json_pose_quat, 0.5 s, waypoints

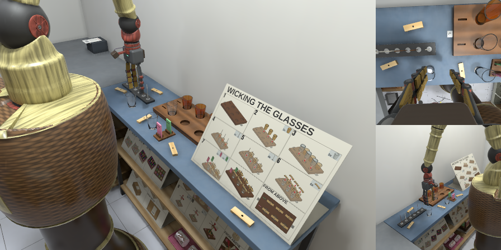R 485 113 113, 0 -1 -100, -27 -96 1, 65. Camera -273 -730 666, 66 49 -57, 60 -80 1
{"arm": {"position": [0.485, 0.113, 0.113], "rotation": [0.005, 0.990, -0.138, 0.001], "gripper": 0.065}}

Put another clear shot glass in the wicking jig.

{"arm": {"position": [0.478, 0.152, 0.091], "rotation": [-0.001, 0.990, -0.138, 0.000]}}
